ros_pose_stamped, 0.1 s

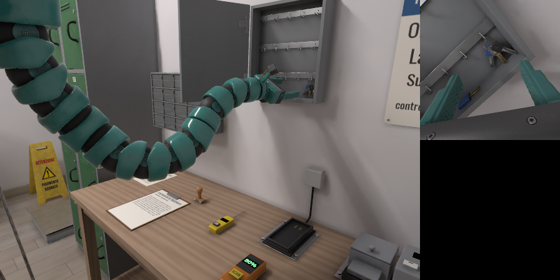R 506 -822 548, 54 -84 0, -74 -48 -47, 75. Camera -449 -550 616, 97 0 -26, 0 -100 0
pose: {position: {x: 0.5060, y: -0.8224, z: 0.5479}, orientation: {x: 0.520, y: -0.479, z: 0.686, w: 0.176}}
gripper: {position: 0.0752}

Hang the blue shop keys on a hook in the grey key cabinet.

finished: true
